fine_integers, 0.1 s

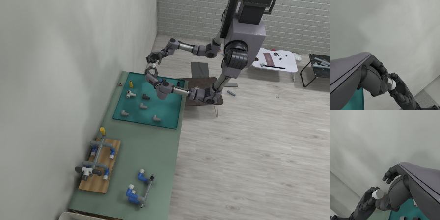R 537 -43 293, -3 100 0, 99 3 14, 55, tips 15 12 124, 24 81 125, 5 82 125, -11 40 66, -27 37 59. L 535 23 294, 3 -100 0, -99 -3 -14, 13, tips 15 -30 124, 21 -57 125, 5 -58 126, -12 -43 55, -28 -40 51. Base. Camera 301 1163 1428, 6 -57 -82, -99 -15 3
53653,-4263,29315,-11192,-13198,-12882,5497,1475,1181,12417,2363,8145,12522,500,8211,12534,-1127,3974,6621,-2692,3703,5950,53470,2262,29362,11592,-12953,13329,1293,1467,-2956,12407,2134,-5739,12547,500,-5759,12563,-1176,-4258,5545,-2776,-4021,5065,0,0,0

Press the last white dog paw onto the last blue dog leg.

53662,-4062,29315,-11193,-13196,-12880,5296,1475,1381,12417,2363,7945,12522,500,8011,12534,-1135,3965,6621,-2711,3692,5949,53459,2248,29354,11595,-12953,13327,0,1612,-4395,11998,2035,-4842,12234,500,-5124,12303,-1165,-4262,5537,-2755,-4028,5058,-1,-1,0
